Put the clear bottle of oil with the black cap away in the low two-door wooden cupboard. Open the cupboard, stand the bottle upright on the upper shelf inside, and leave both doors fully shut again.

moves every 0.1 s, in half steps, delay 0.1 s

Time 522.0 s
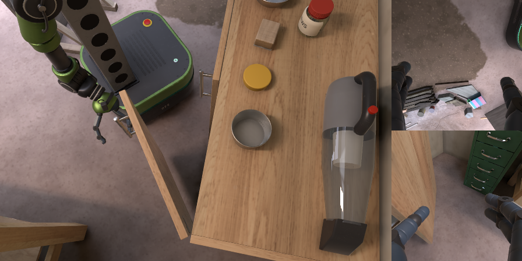C572 R421739322526552418409484461082t500450645i512549647m488549647e405623370 L510715574500600500417500444126t500575645i512426647m488426647e458627539

R561450423496486470500
R579466465497486476500
R590478501497486484500
R602490533498482492500
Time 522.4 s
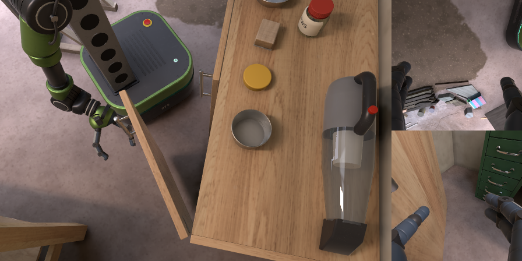C572 R429731308540546421411498454082t500450645i512549647m488549647e411623363 L510715574500600500417500444126t500575645i512426647m488426647e458627539

R611494550497478496500
R621498558500472498500
R623498556500470500500
R622498550500470500500
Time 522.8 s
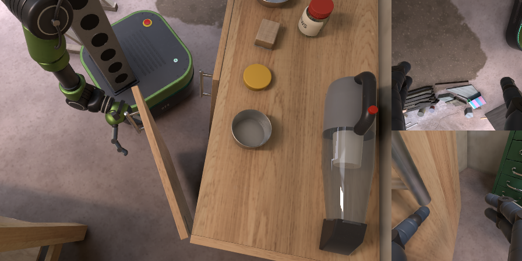C572 R445729314550543425417500445081t500451645i512549647m488549647e413621357 L510715574500600500417500444126t500575645i512426647m488426647e458627539

R622498542500470500500
R618498532500472498500t500499500
R617498524500472498500
R611500517500474498500
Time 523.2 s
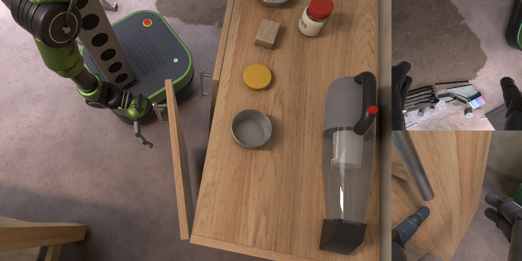C572 R465729321561543434426500432081t500451645i512549647m488549647e420619350 L510715574500600500417500444126t500575645i512426647m488426647e458627539

R608500510500474500500
R601500505500476500500
R592498501500480500500
R571498499500484500500
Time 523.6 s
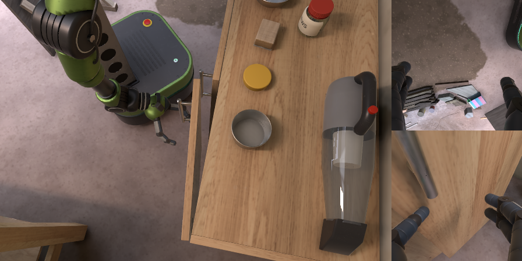C572 R482729324570543443436500423082t500450645i512549647m488549647e432619343 L510715574500600500417500444126t500575645i512426647m488426647e458627539

R549498499500488498500
R513498502
R479498508
R439498514
